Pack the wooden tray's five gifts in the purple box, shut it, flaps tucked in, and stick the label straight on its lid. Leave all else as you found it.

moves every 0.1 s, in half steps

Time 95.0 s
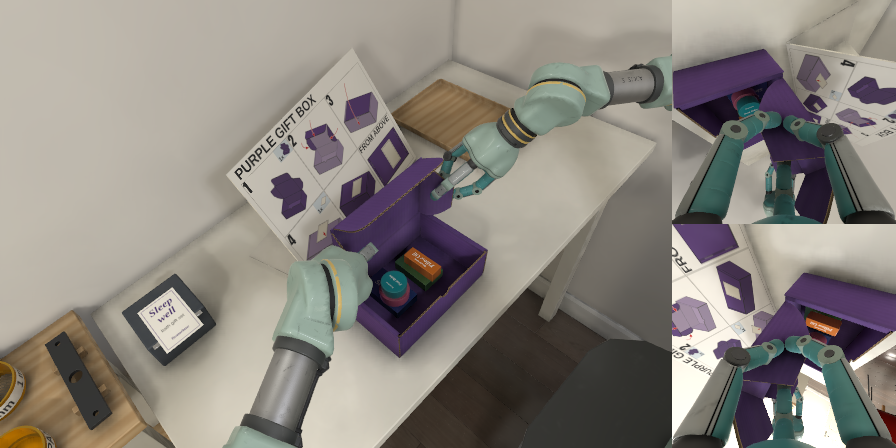C550 R526656396435576501524521405016t500491647i511504647m477514646e634622401 L482656356505576565407479532016t500508647i513495647m477486646e463620250

R506506486514488498500t500501499 L514506490500512514500i493502499
R510512482514494504500t500509495i488494493m511493496 L516510488506506512500t500501499i494502499
R516518478516498512500t500517490i479488484m521488490 L518516482514502514500t500495498i494502497m504502499
R520522474518500516500t500523486i473485477m526484485e532514501 L520522476518500516500t500487493i485507490m514508494
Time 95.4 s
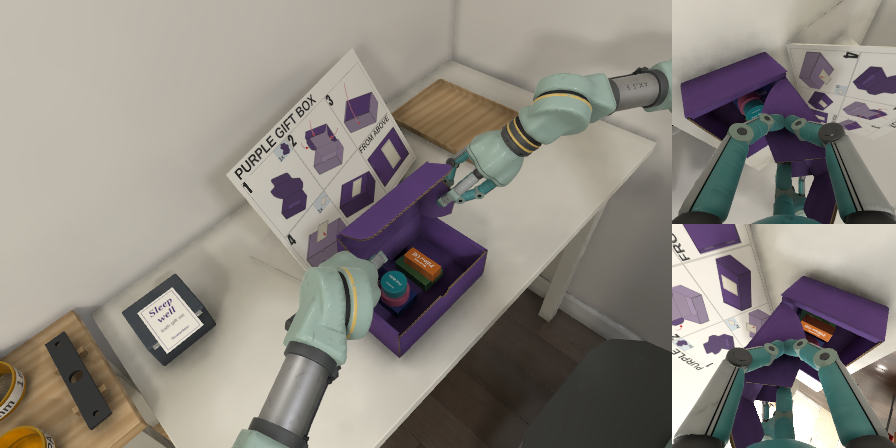C550 R527658394435576504530530409007t500493646i506503647m481511645e636622401 L485658354503576565412471538013t500509647i508497647m477486646e463620248

R522526474520500518500t500521487i475485479m519489489e534518501 L522526474520500516500t500480489i478511483m523513488
R520530474520500518500m518489489e530524502 L522528476520500516500t500479487i475514480m523513487
R518534476518500518500i474486479 L520530478520500518500m517510489
R516536478518500516500 L518532482520500518500
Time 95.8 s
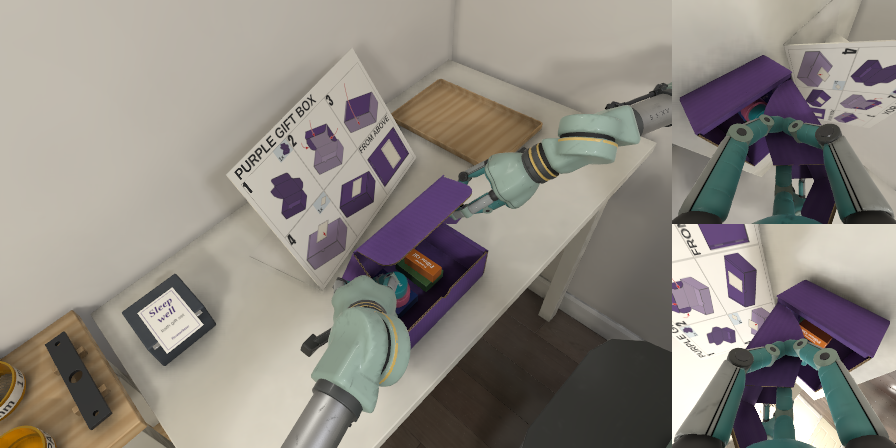C550 R531663390426566514524546415002t500495646i506503646m487508643e642626401 L488663350493566575417455532002t500504645i506497646m486491643e461625243

R514534482516498514500 L516532484518500514500
R510528484512498512500 L514526488516502510500
R506518490506498508500 L510516494510502506500e496516496
R502508494502500504500 Le498504498
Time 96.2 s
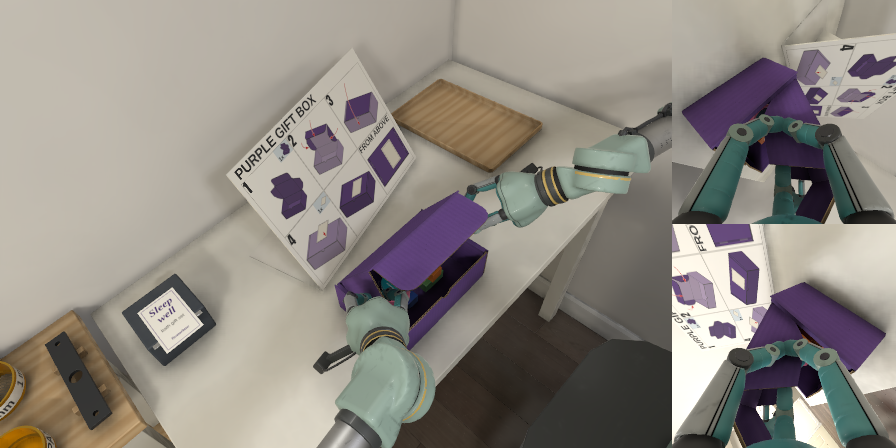C550 R533668387421558519521555419002t500495646i506503646m487509643e645631402 L490668348488558581421445527002t500504645i506497646m487490643e460630241

hold
L502500500
hold
R502498498500500500500m517488488
hold
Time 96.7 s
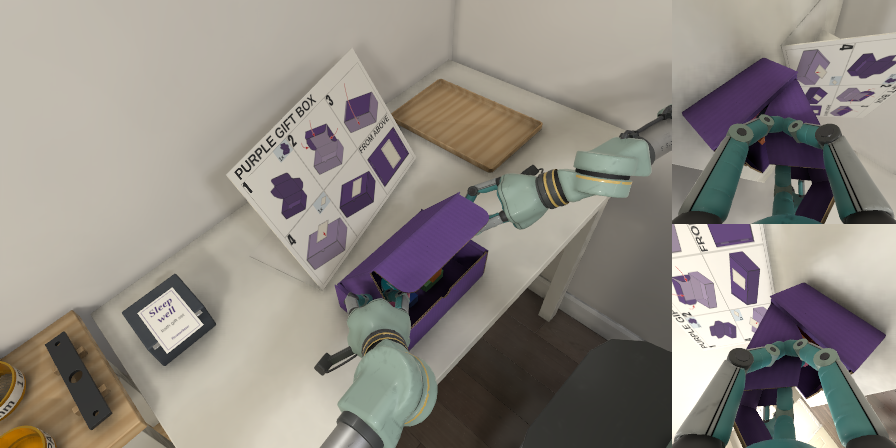C550 R533668387421557520520556420002t500495646i506503646m487509643e645632402 L490668348488557581421445527002t500504645i506497646m487490643e460629241

hold
R500498498
R502498498500500500500
hold
Lt500482488i476513480
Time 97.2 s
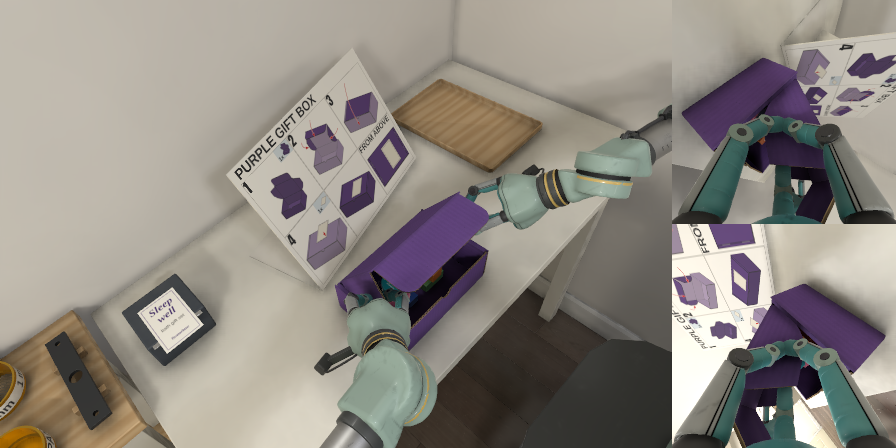C550 R534668388421557521520557420002t500495646i506503646m487509643e645631402 L490668348488557581421445527002t500504645i506497646m487490643e460629241

Rt500519487i475487479
Lt500483488i477512481
Rt500511491i482491485m512491492
Rt500486500i506505498m495502501 Lt500482488
Rt500461502i532521502m476513504 Li476513481
Rt500457502i535523503m470516504
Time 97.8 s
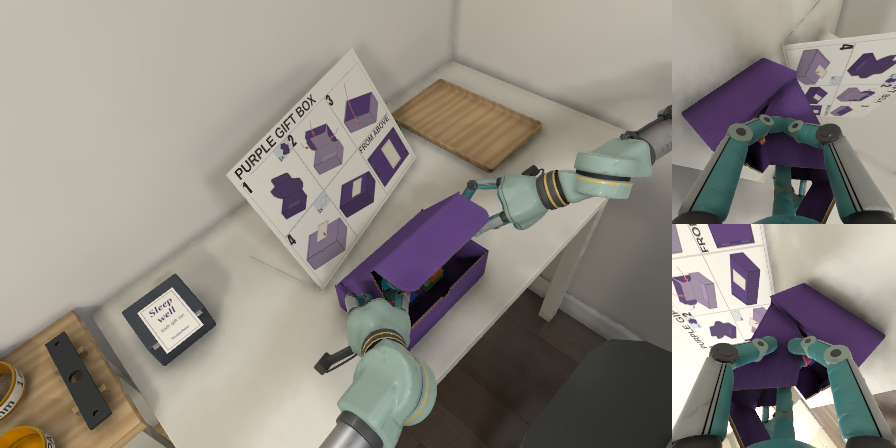C550 R534668387421557521520556420037t500472647i520512647m476514646e645632402 L490668348488557581421445527002t500504645i506497645m487491643e460629241

Rt500465500i534521502m473515502
Rt500484499i518510499m486508500 Lt500481489i476514481
Rm495503499
Rt500499500i502500499
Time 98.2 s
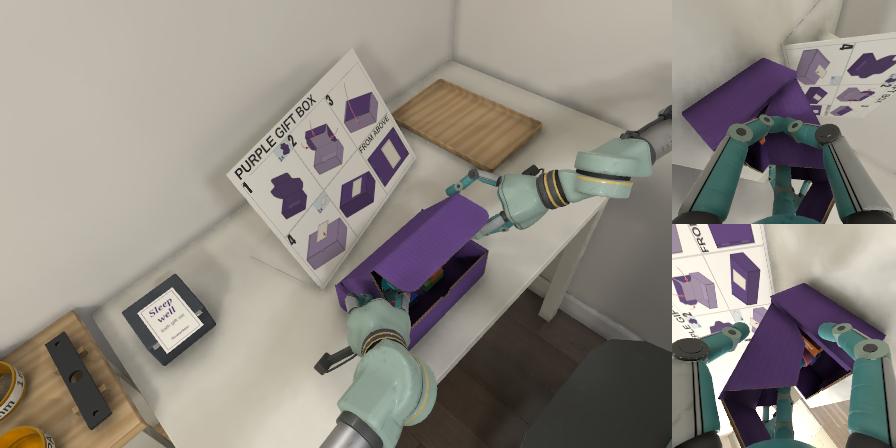C550 R534668387421557521520556420087t500448646i544527647m457525647e645632402 L490668348488557581421445527002t500504645i506497645m486490643e460629241

R506498490496498498500 Lt500481488
R516500478490494492500t500501500
R525498466488492488500
R529498464488494486500
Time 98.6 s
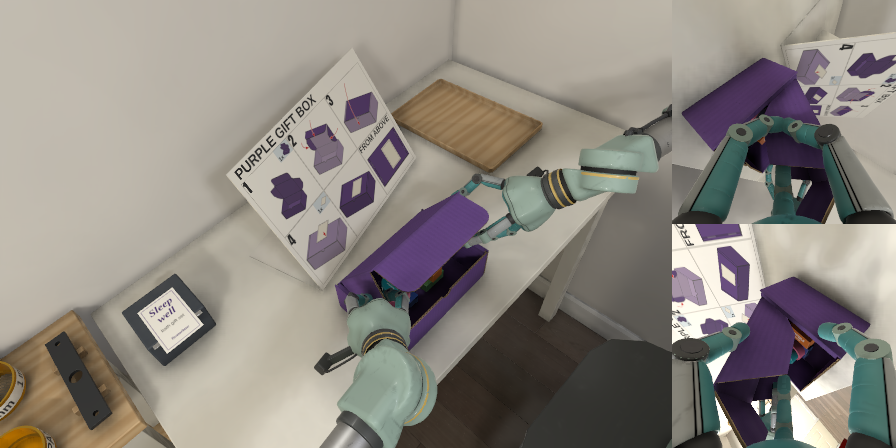C550 R536668383423562515525551418086t500449646i544526647m457525646e646631402 L490668348488557581421445527002t500504645i506497645m486490643e460629241

R530496470490496488500t500501500i499499500
R530494482492496490500
R530492490492496492500
R528492494494498492500
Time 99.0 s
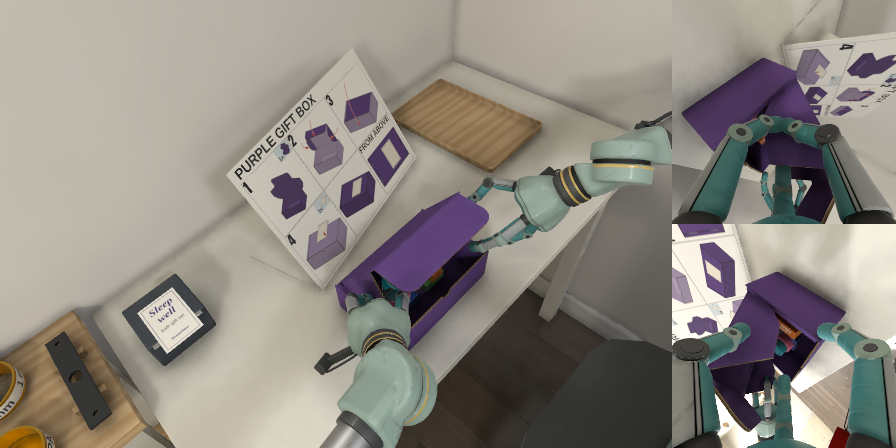C550 R542668380427568510530545416085t500449646i543525647m457525646e650629401 L490668348488557581421445527002t500504645i506497645m486490643e460629241

R530490504494498492500
R534488519496498492500
R535484533498500492500e538492489
R537484539498500492500
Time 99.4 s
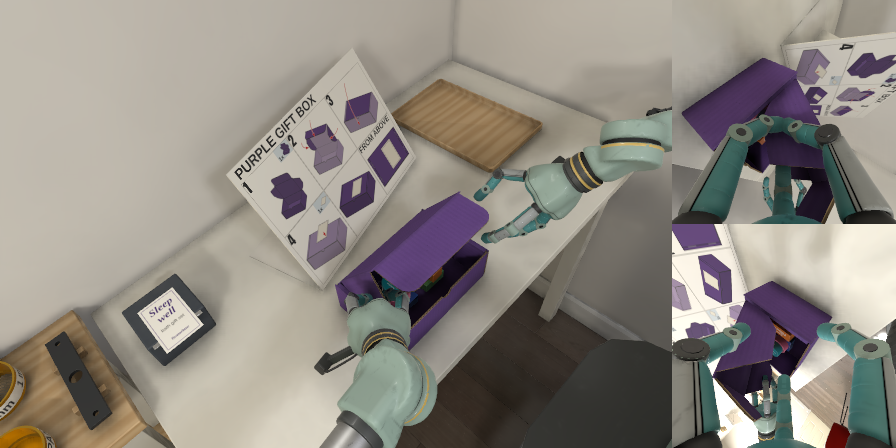C550 R548666384431571508533541415085t500449646i543525647m457525646e655628399 L490668348488557581421445527002t500504645i506497645m486490643e460629241

R529468532500498486500
R516446520502494476500
R504426508503490466500
R496418500503488460500
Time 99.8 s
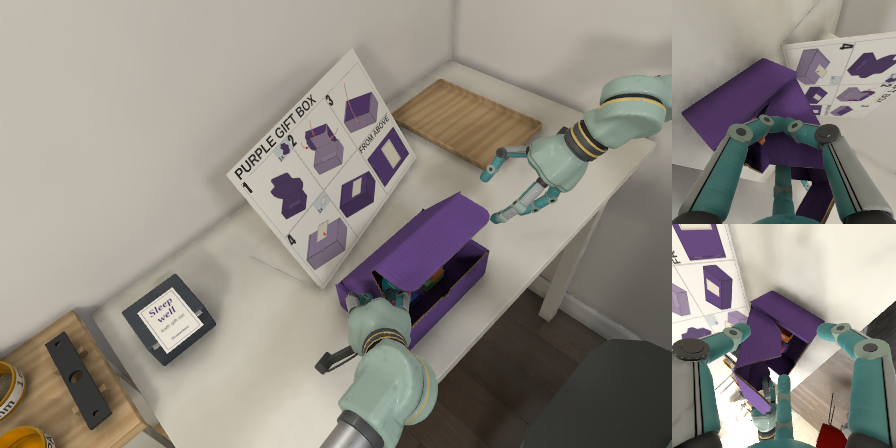C550 R551658388440579507540538416085t500449646i543525647m457525646e655621397 L490668348488557581421445527002t500504645i506497645m487490643e460629241

R494420496503488460500
R490426492505488460500
R478430482505488460500
R461434467503490462500
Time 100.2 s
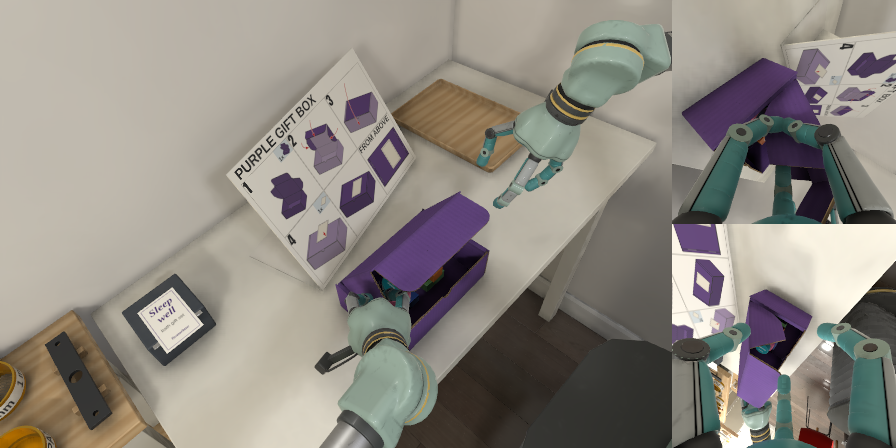C550 R549644386464593505556526422085t500449646i543525647m457525646e641605394 L490668348488557581421445527002t500504645i506497645m486490643e460629241

R439442449503490466500e375412454
R423456435502492470500
R413466427504492472500
R409472425502492474500
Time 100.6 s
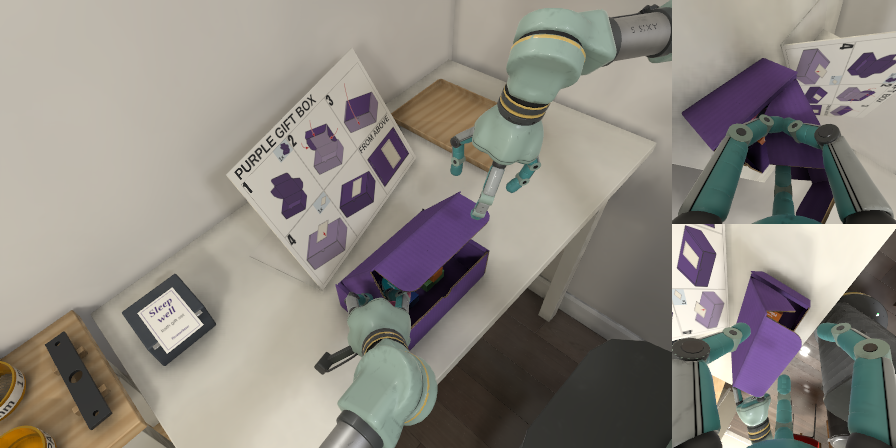C550 R535636375482598505564515425085t500449646i543525647m457525646e618591385 L490668348488557581421445527002t500504645i506497645m486490643e460629241

R409482425502494476500
R409492425502494480500
R411512429502496488500
R413528437
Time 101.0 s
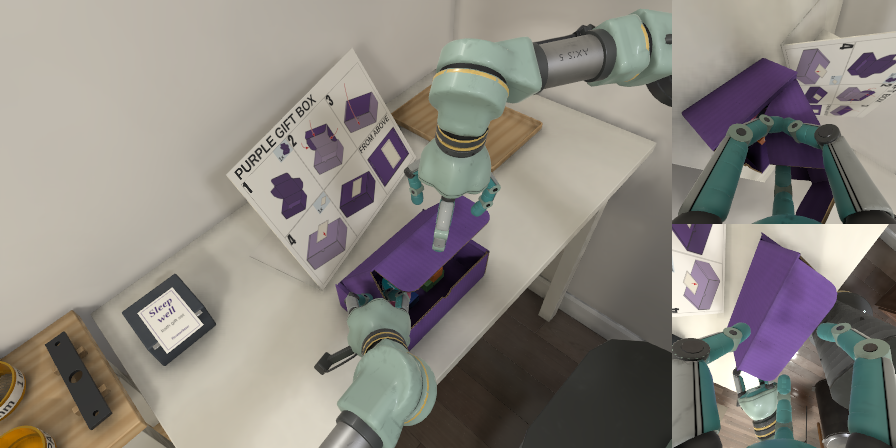C550 R519636361494600506568508428085t500449646i543525647m457525646e594586371 L490668348488557581421445527002t500504645i506497645m486490643e460629241

R435536451
R464530469500500500500
R490518486 Li475514481
hold
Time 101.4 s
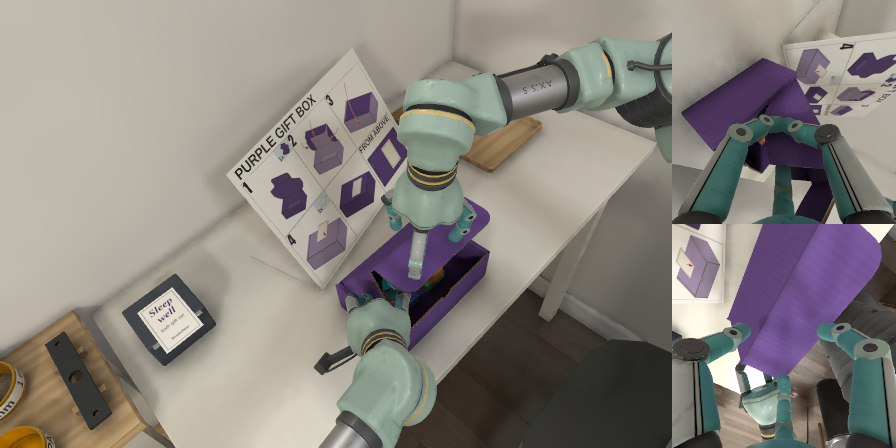C550 R512641356494600506568508428085t500449646i543525647m457525646e584589367 L490668348488557581421445527002t500504645i506497645m486491643e460629241

hold
R504498500
Li475514480m517511489
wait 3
R504498502
hold
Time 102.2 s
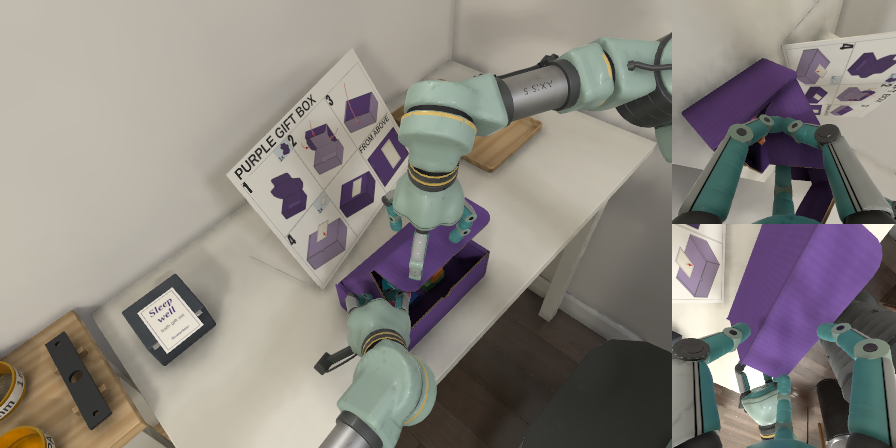C550 R512642356494600506569508428085t500449646i543525647m457525646e584589368 L490668348488557581421445527002t500504645i506497646m486490643e460629241

hold
R504498500
R504498500
hold
Lt500482488i476514481m516511489
Lt500495495i488507490m508506495
Lt500517500i510494499m493498501
Lt500530501i524486501m483492503
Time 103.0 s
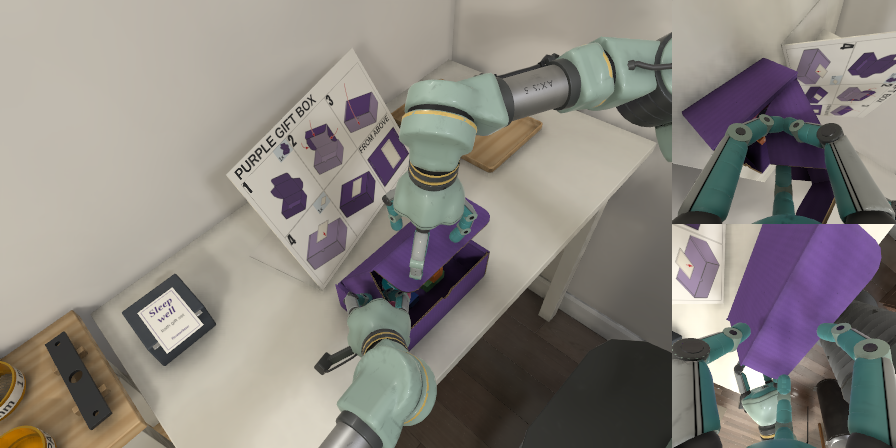C550 R512642356494600506569508428085t500449646i543525647m457525646e585589368 L491668348488557581421445528005t500507644i507497644m486491643e460629241

Lt500527502i525485502m481490504
Lt500518501m486492503
Lm494497501
Lm499499500
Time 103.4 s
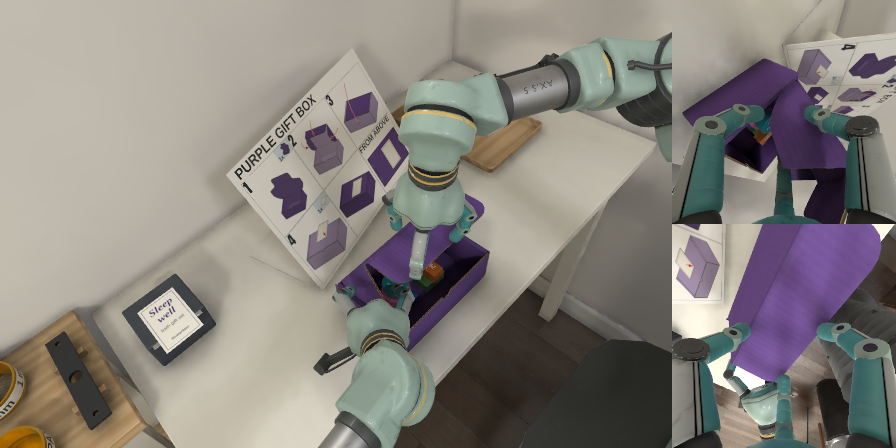C550 R512642356494600506569508428085t500449646i543525647m457525646e585589368 L490668348489558581421445528053t500534646i530483646m469482647e460629241

L506496496498500500500
L516496486494500496500
L526496474488502492500
L535494467484502490500
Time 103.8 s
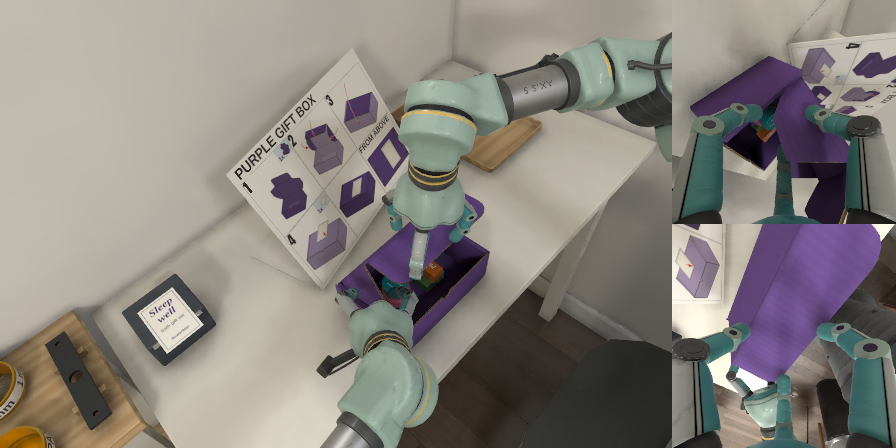C550 R512642356494600506569508428084t500449646i543525647m457525646e585589368 L492668346490560579420448530056t500536646i531482646m469482647e461628240

L535494465484504490500
L525494468486504492500
L512494472488502494500
L504494474490502496500
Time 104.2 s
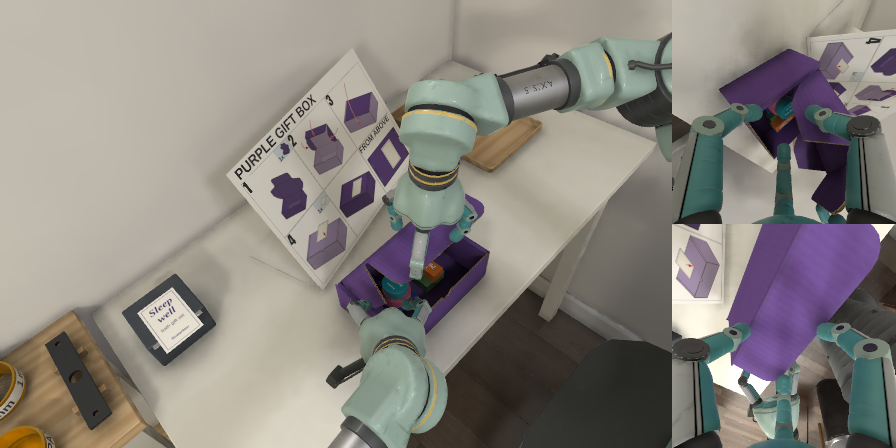C550 R512642356494600506569508428084t500449646i543525647m457525646e585589368 L497668340495568574418456535056t500536646i532482646m469482647e461625238

L498492474492502498500
L484488470492502500500e505490466
L473484468e505492456
L463482467494500502500
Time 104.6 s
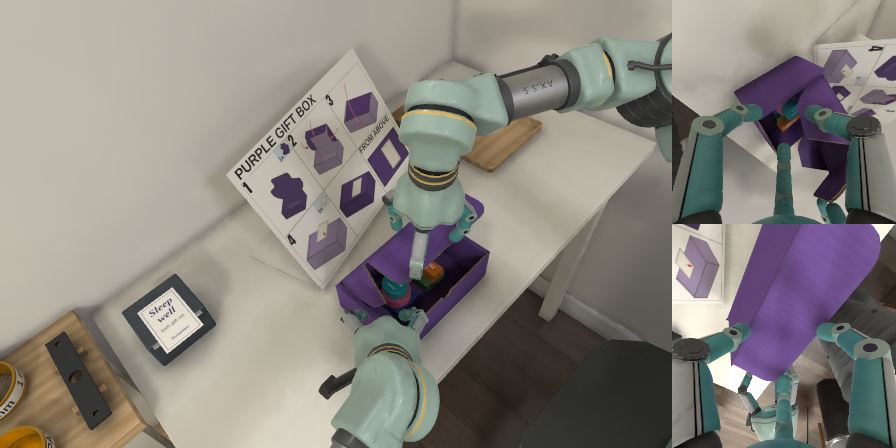C550 R512642356494600506569508428084t500449646i543525647m457525646e585589368 L494666334497571570418458538056t500536646i532482646m469482647e462624232

L460484473494498500500
L456488493488488494500
L452492517484476486500
L449494533480470480500
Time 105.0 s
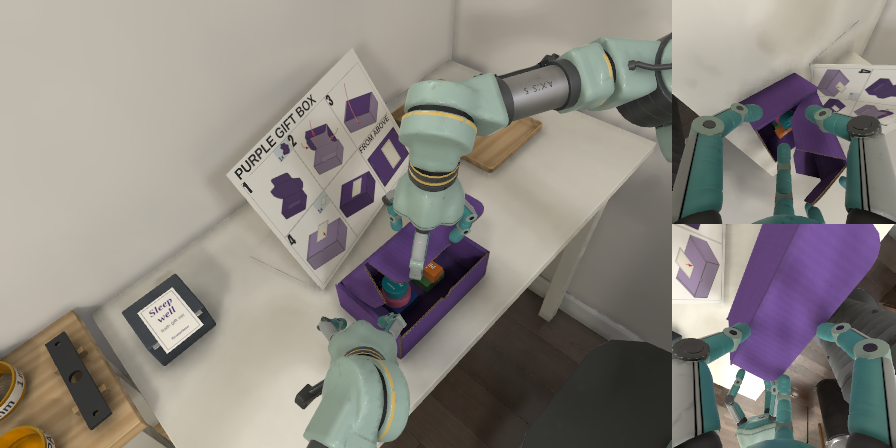C550 R512642356494600506569508428084t500449646i543525647m457525646e585589368 L486665332495575566414464535056t500536646i532482646m469482647e463623229

L449494539480466480500
L449496537480466480500
L449494537480466480500
L449496537480466480500e509478562
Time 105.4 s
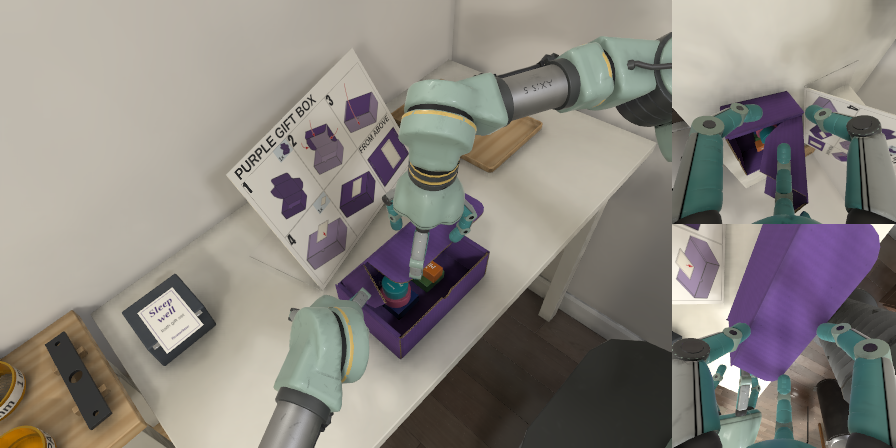C550 R512642356494600506568508428084t500449646i543525647m457525646e585589368 L476664339494584554404480520056t500536646i532482646m469482647e463620238

L451496537480466480500
L455502539480466480500
L463510545478470480500
L477536564476480478500
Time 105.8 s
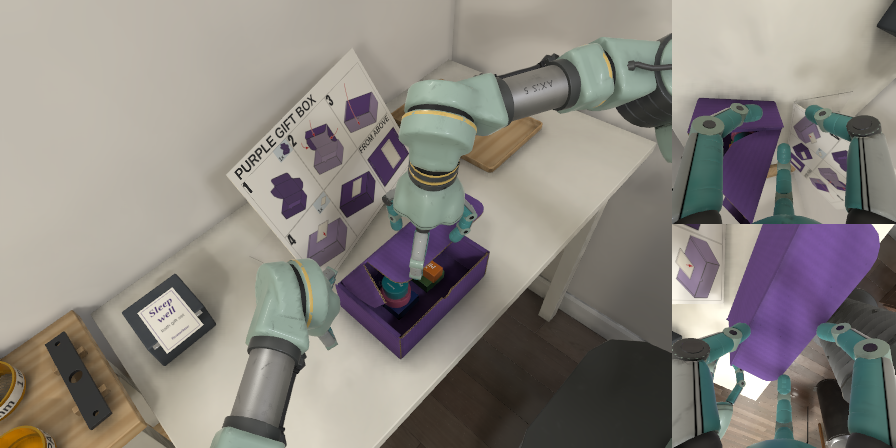C550 R512642356494600506569508428084t500449646i543525647m457525646e585589368 L467665345496591542400495501056t500536646i532482646m469482647e465616251

L493558580476492480500
L509574582480498482500
L521572568486500488500
L529562542492500494500
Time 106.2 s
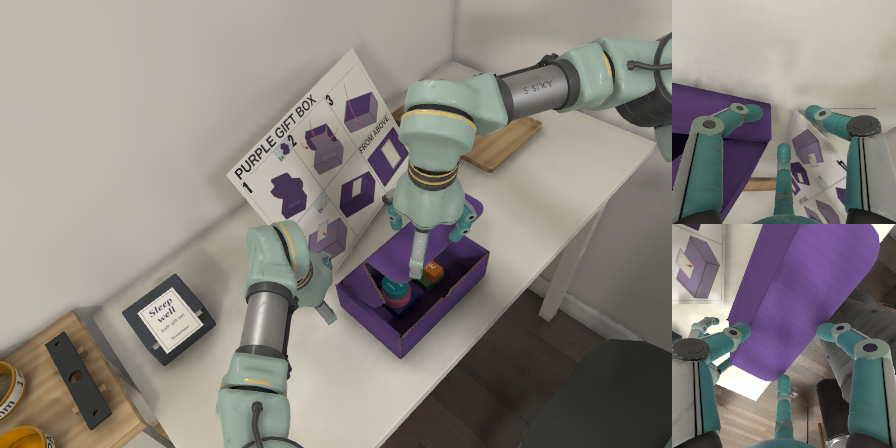C550 R512642356494600506568508428084t500449646i543525647m457525646e585589368 L467678359506595529400507497056t500536646i532482646m469482647e468622271

L532548523
Ri501500500 L528530506
L522514498
L514504496
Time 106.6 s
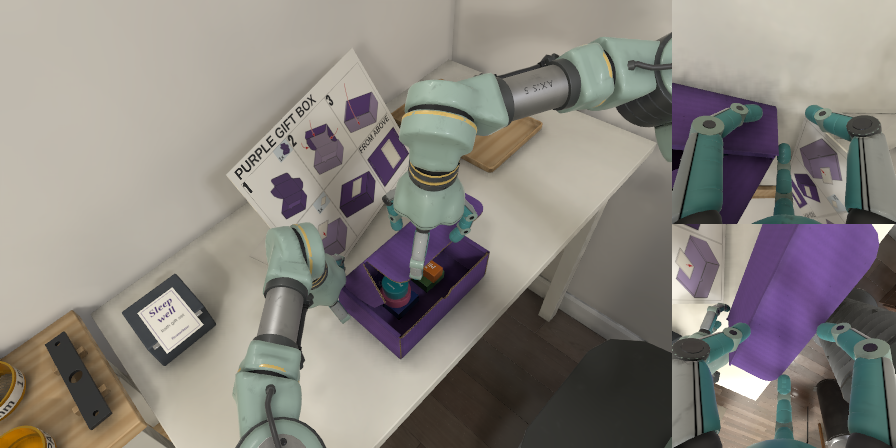C550 R512642356494600506569508428084t500449646i543525647m457525646e585589368 L471685362507596528400508497056t500536646i532482646m469482647e469625275

hold
hold
hold
R506512496
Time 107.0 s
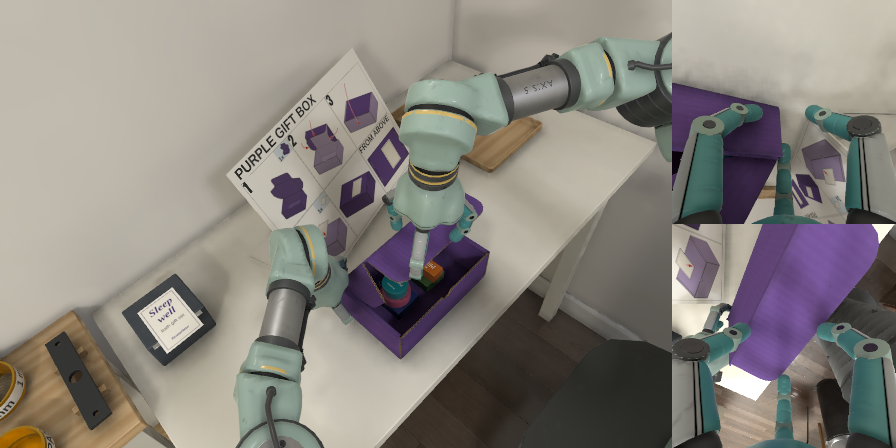C550 R512642356494600506568508428085t500449646i543525647m457525646e585589368 L472685362507596528400508497056t500536646i532482646m469482647e468625274

R510526494500502502500
R512540490502504502500
R514544488504504504500
R514552486508504506500i499499500
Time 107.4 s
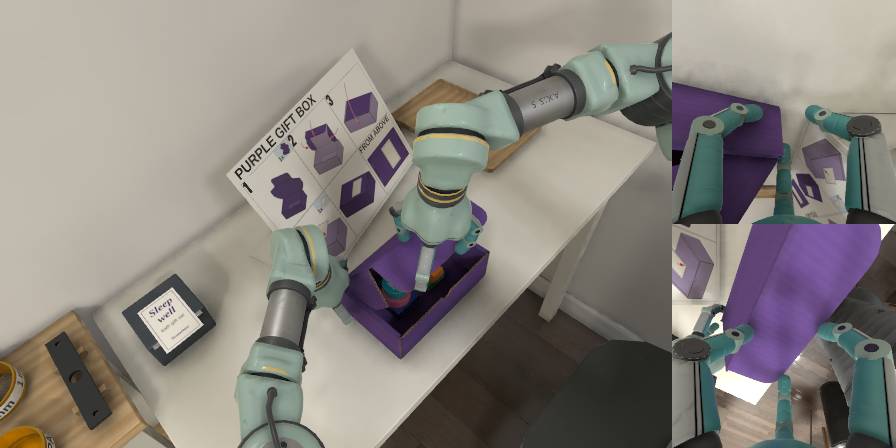C550 R514646354492599508567511427083t500453645i544526647m457526646e586591370 L472685361507596528400508497056t500536646i532482646m469482647e468625274

R514558490510502508500
R512558492516500512500t500495502i499499500
R510558494522500516500t500493502m499497501 Lm503497500
R504556498522502520500t500491503 Lm504497500
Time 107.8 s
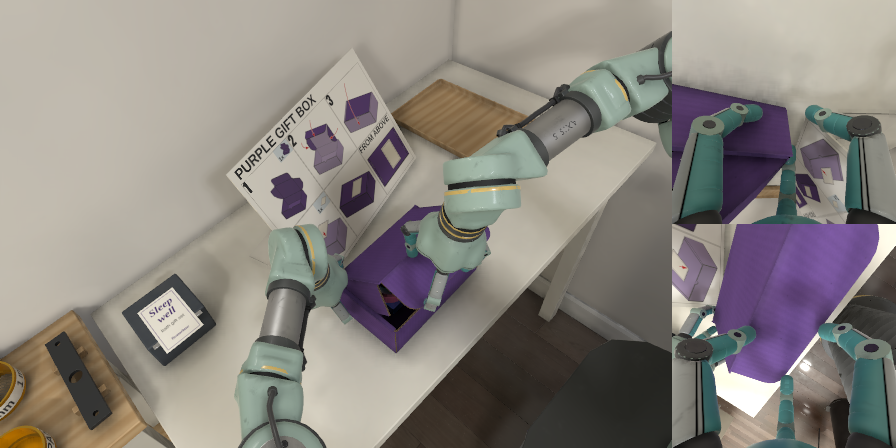C550 R516656352482596520565527429082t500456646i544527647m458529647e588592373 L472685362506596529400508496058t500536646i532482646m463488646e468625275

R498554504520502518500t500490502i499497500 Lm507494500
R488552516508502508500t500488502m499494500 Lm509491500
R480552526496500496500t500487502 Lm512488500
R471550532484502488500t500485502 Lm514485500
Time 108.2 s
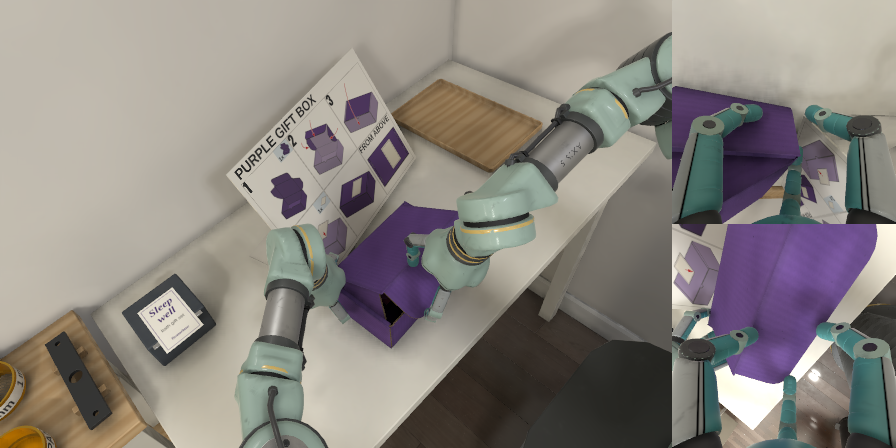C550 R516663353477594526564535431080t500460645i543524647m459535647e588594375 L470685362506596529400508494060t500536646i532482646m457496646e469626275

R469550534480502484500t500481502i500501500m497487500 Lm517482499
R478552526488504492500t500476502m496482500 Lm520478499
R488554514496504500500t500471502m496477500 Lm523474499
R496542506492506496500t500467502m496474499 Lm526471499
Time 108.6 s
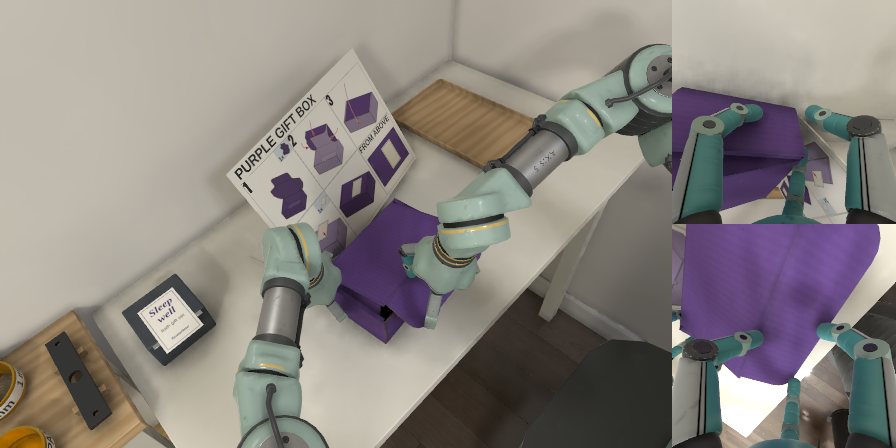C550 R515671354482596521566528430080t500464644i543525647m458540646e585600377 L469685363506596528401508492062t500536646i532482646m455501644e469626275

R498528502480506486500t500464502m497472499 Lm527469499
R496516502468506477500t500462501 Lm528467499
R508514490464504471500t500502500m501495500 Lm514484497
R506510492472502478500t500517501m500496501 Lm511487497
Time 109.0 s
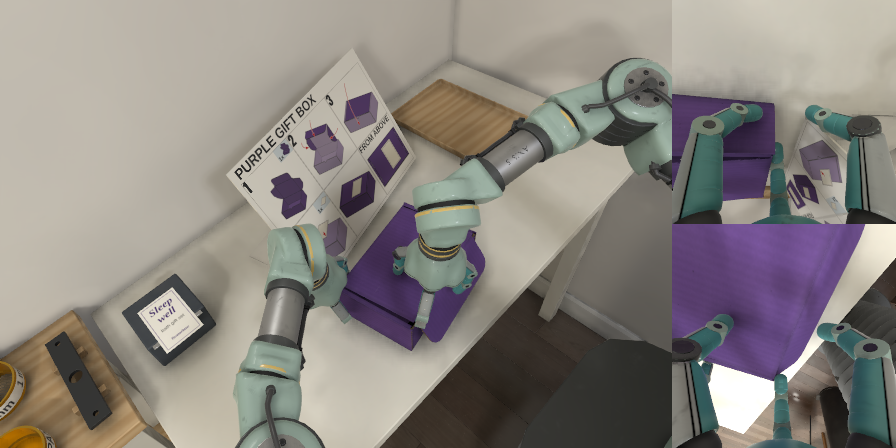C550 R515675353496600504567505426093t500435647i543525647m457520645e582605379 L471685362507596528400508495055t500536646i532482646m477474645e468625275

R504512494484502486500t500519501m499497501 Lm508490498
R504510498t500511500m499498501 L508496496500502500500m505493499
Rt500508500i491494499m510496499 Lm502496499
Rt500518499i480488496m521491496 Lm500497500
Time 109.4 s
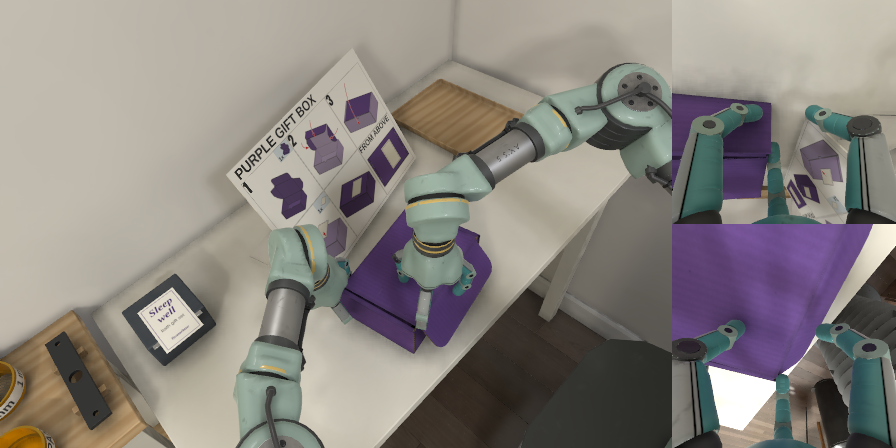C550 R515675353499600500567501426083t500444647i539523646m459523646e581607379 L472685362507596528400508496056t500536646i532482646m479471645e468625274

Rt500526496i471483491m530485491 Lm499498500
Rt500524497i483490495m519488495 Lm498499501
Rt500514498i500500501m502496500 Lm497500501
R506508498496500496500t500488503i524514506m476513506 Lm496501501
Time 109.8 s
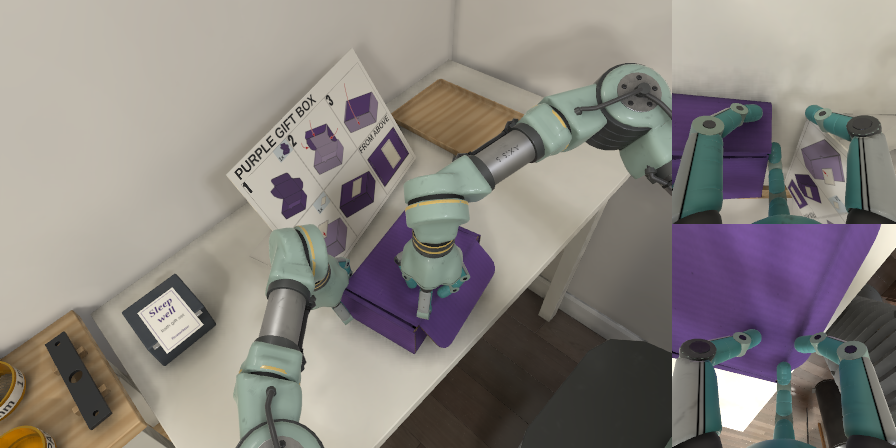C550 R515675353499600501567501426042t500463644i522512643m478512642e581607379 L472685362507596528400508496056t500536646i532482646m477472646e468625274

Rt500484503i524514505 Lm495502501
Rt500482503m477514504 Lm495504501
Rt500485501m480512502 Lm495507500
Rt500487501m493504500 Lm496508500
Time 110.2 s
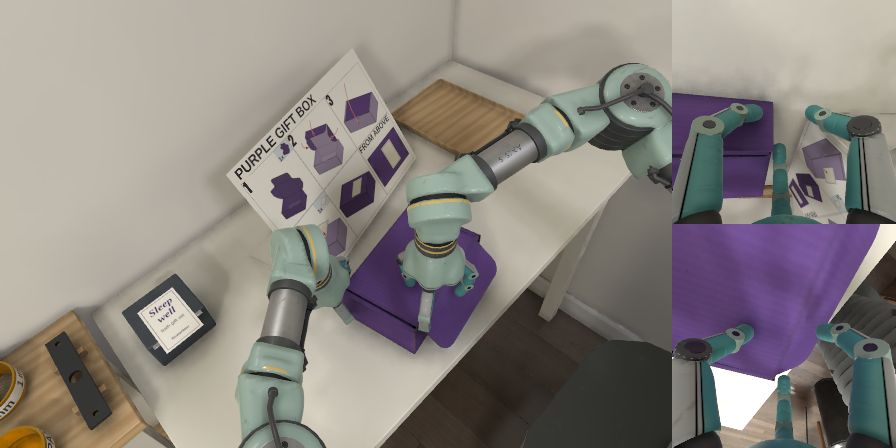C550 R516675352499600500567501426085t500452646i543525646m454527647e581607379 L473685361507596528400508496056t500536646i532482646m471478646e468625274

Rt500486501i502501500m499500500 Lt500498500i498501500m499507500
R500502504500496498500t500486500i502501500m502499500 L498500502500506500500t500496500i496502500m502505500
R498490506500490502500 L496502504500512502500m503503500
R498476508502484502500t500491500 L492500504502522502500t500496500i496502500m504502500
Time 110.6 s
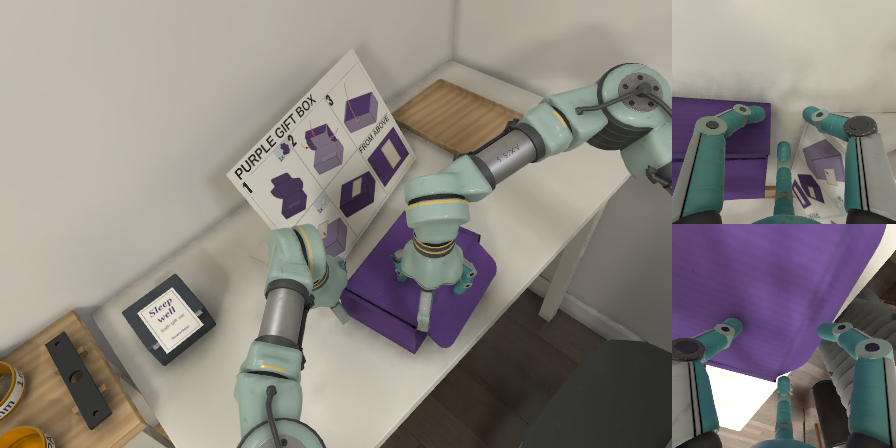C550 R515675353498600501570502428094t500438647i544525646m454526646e581607379 L471686362508596528400508501049t500532646i528484646m472484646e469626275

R500462508502478502500t500503500 L492496504506532504500i496502499m504503499
R502458506504478502500t500509500 L494492504508538506500t500500501i499500500m501500500
R502460506504480502500t500510500 L496492506508540508500t500496499i494504498m506504498
R500462506504486504500 L498492512506540508500t500499500i500500501m500500501
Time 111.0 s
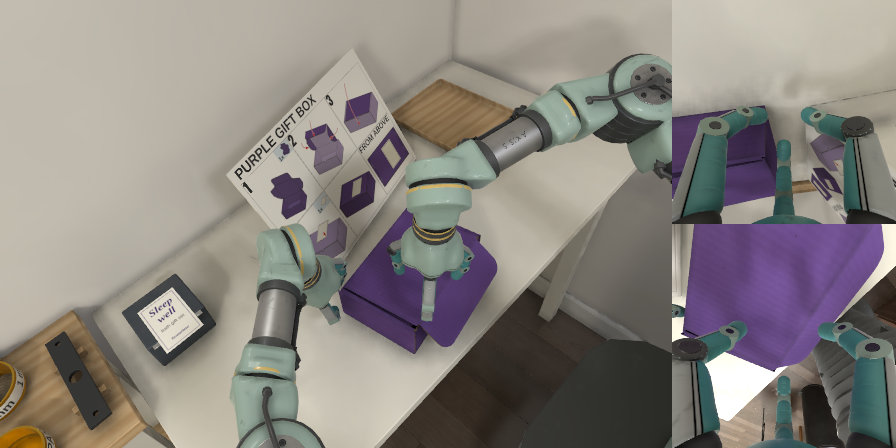C550 R514668355497600503578504438089t500446647i544526646m454526646e582603377 L470685363511595530403504524040t500529646i524486645m476486645e468627275

R500462508 L504490518506540506500t500495499i495503499m505503499
R500462508502498504500 L510488526506540506500t500501500i502499501m497498501
R500462508504500504500 L515486532508540506500t500501501
R500460506504500504500 L519486536508540506500m497498501
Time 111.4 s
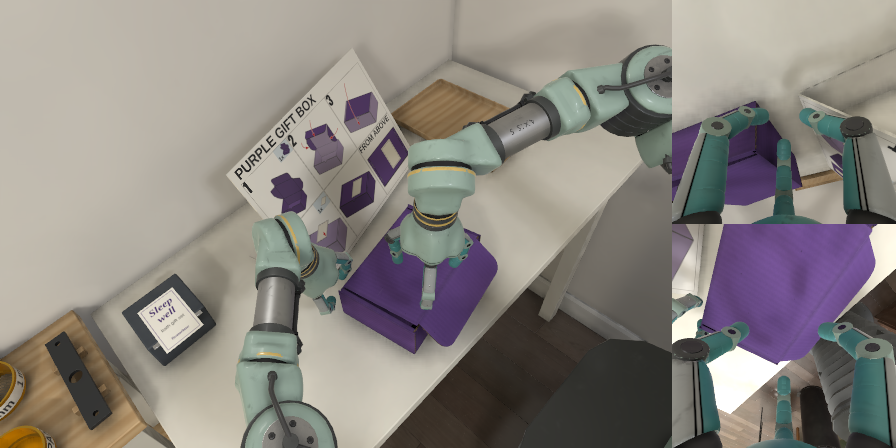C550 R514661356494600504579507440088t500448647i544526646m454526646e584599376 L471683368515594530412499548042t500529646i525486646m475485646e470627279

R500460506 L521486538508538506500
R502462506502500502500 L523488538506536508500
R502462506 L527488538506532506500
R504462504 L535492537504522504500
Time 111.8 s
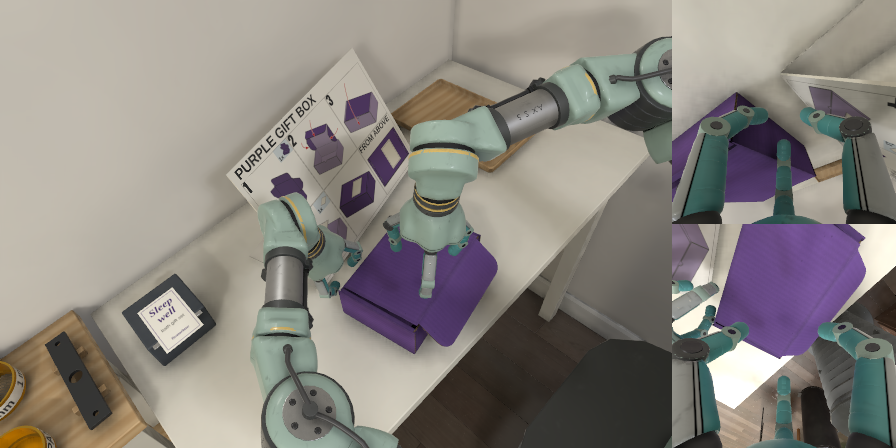C550 R513655358493600505579509440088t500448647i544526646m454526646e585596374 L475681376518594530425494566043t500530647i525485646m474485647e475627287

R506462502 L541494537
R508466498 L539498533
R508474496 L532498525
R506484496 L520500514
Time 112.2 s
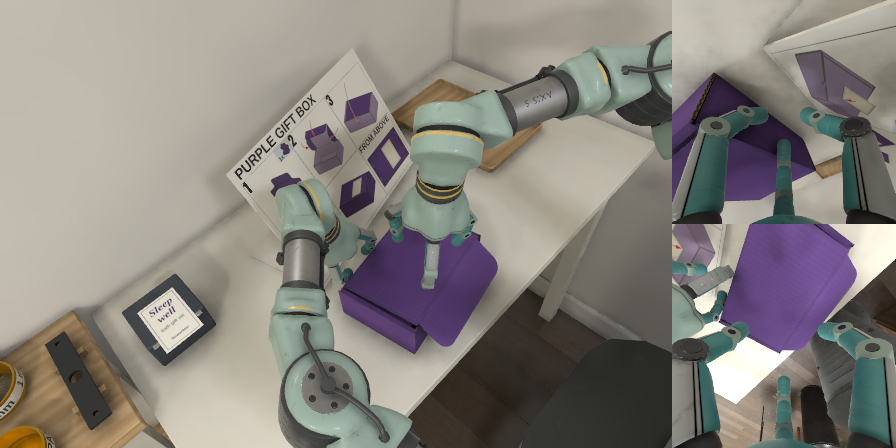C550 R514649358493600506579509440088t500448647i544526646m454526646e587593373 L481681381519594530427493568043t500530647i525485646m474485647e479627293

R504492496
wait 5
R502498498
hold
hold
R510512496502500502500t500493500i507504500m494503500
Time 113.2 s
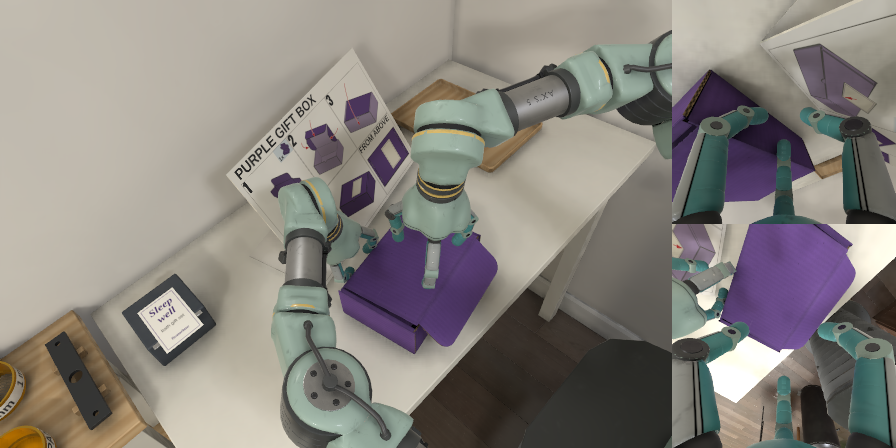C550 R514649357493600506579509440088t500448647i544526646m454526646e587592372 L482681382519594530427493568043t500530647i525485646m474485647e479627294

R518528494504500504500t500485500i514508500m487508500
R526536492506502508500t500479500i520512500m481511500
R530536492510500512500t500478500i520512500m480512500
R532532491512500514500
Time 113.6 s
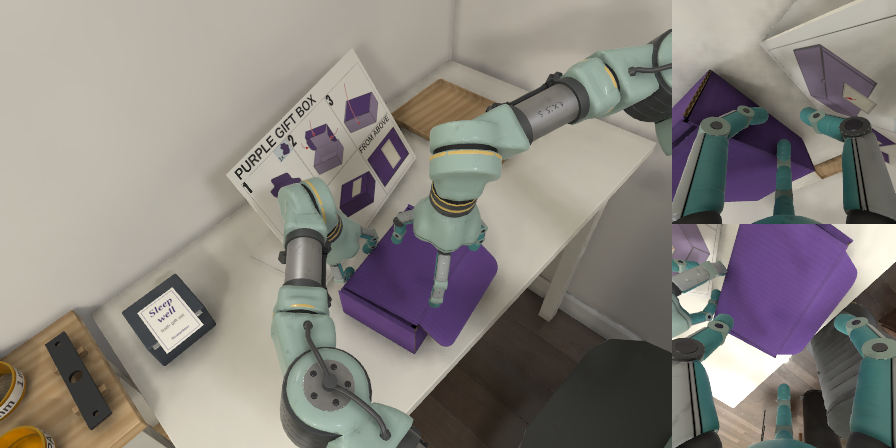C550 R518655357489599509579514440131t500427647i564537647m436537647e590594376 L482681382519594530427493568043t500530647i525485646m474485647e479627294

R532532489512500514500
R532532489510500514500
R532532491510500514500
R530532490512500514500
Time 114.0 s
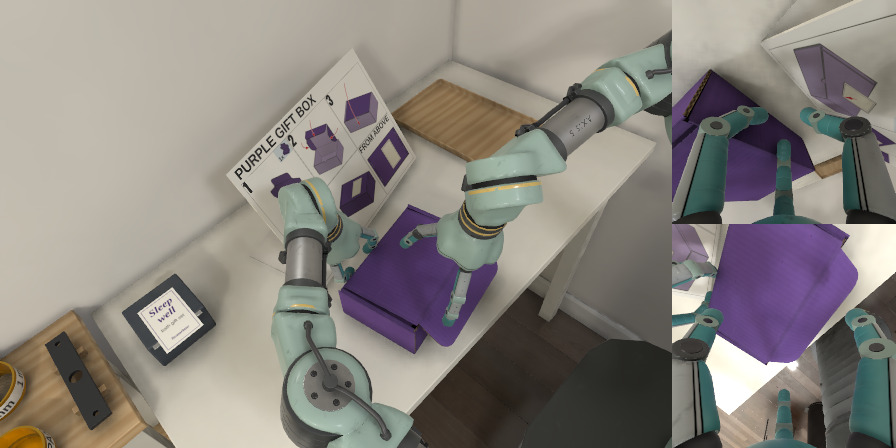C550 R523661355480597516577526441142t500419647i570541647m429541647e596595380 L482681382519594530427493568043t500530647i525485646m474485647e479627294

R528532490512500516500e518504512
R526532490512500516500
R524532490512500514500
R522534490512500514500
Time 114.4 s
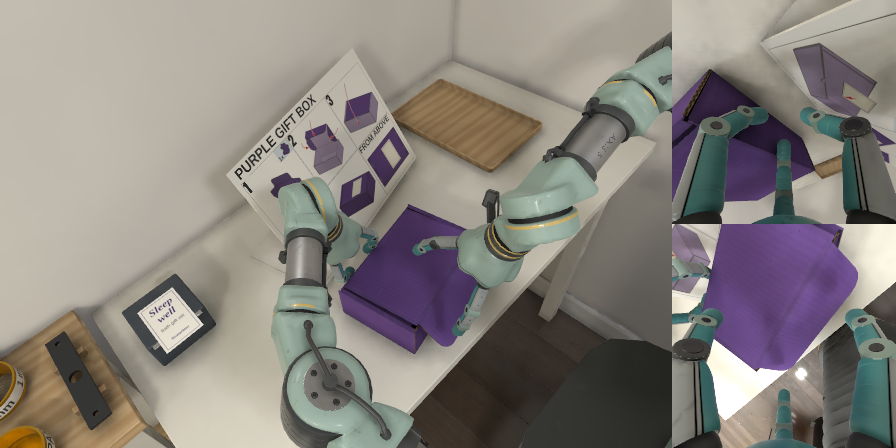C550 R528667354470593523574538444142t500419647i570541647m429541647e599596382 L482681382519594530427493568043t500530647i525485646m474485647e479627294

R522538492512500514500
R520538492512500514500
R516538494512500514500
R514536492512500514500
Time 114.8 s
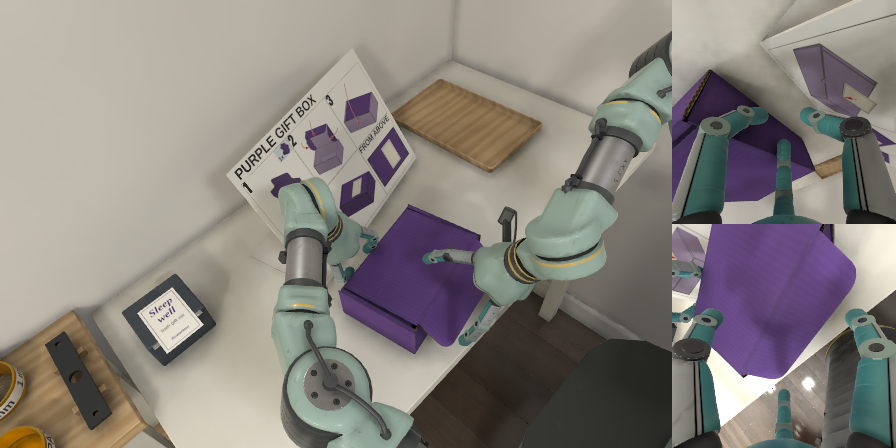C550 R531674353462588530570548447142t500419647i570541647m429541647e598598383 L482681382519594530427493568043t500530647i525485646m474485647e479627294

R512536494512500514500
R508534494510498512500
R504534498508498510500
R500532500504500506500
